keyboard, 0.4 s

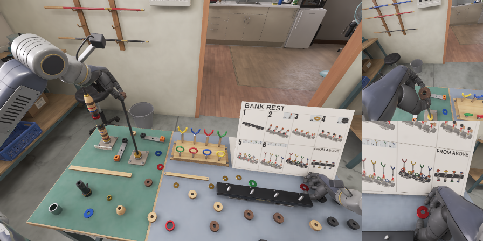R 503 663 319, -42 88 22, 47 0 89, 23, tips 17 21 106, 17 73 107, 6 44 74, -10 40 66, -21 39 59. L -202 300 466, 45 88 14, 30 0 -96, 16, tips 15 -25 125, 15 -66 125, 6 -45 62, -10 -43 56, -22 -42 51. Base. Head 8 42. Camera 660, 0 67 74, 100 0 0

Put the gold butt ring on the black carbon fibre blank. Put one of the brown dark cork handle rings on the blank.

L> f44 x15
